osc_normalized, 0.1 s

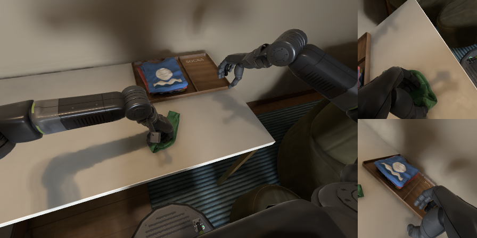R 503 -318 954, 8 9 -99, 97 21 10, 43, tips 15 18 124, 21 76 125, 4 76 125, -13 76 122, -28 79 109. L 393 -18 807, -5 30 -95, -18 94 30, 44, tips 15 -18 124, 21 -76 125, 4 -77 125, -13 -76 121, -28 -78 109. Base. Head -17 49. Camera 109 15 1325, 56 -22 -80, -30 -95 5

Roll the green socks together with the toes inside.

[0.000, 0.000, 0.000, 0.000, 0.000, 0.000, 0.10, 0.000, 0.000, 0.000, 0.000, 0.000, 0.000, 0.000, 0.000, 0.000, 0.000, 0.000, 0.000, 0.000, 0.000, 0.000, 0.000, -0.006, 0.002, 0.039, 0.013, -0.001, 0.29, 0.000, 0.000, 0.000, 0.000, 0.011, 0.000, 0.000, 0.017, 0.000, 0.000, 0.000, 0.000, 0.000, 0.000, 0.000, 0.000, 0.000, 0.000, 0.000, 0.000]
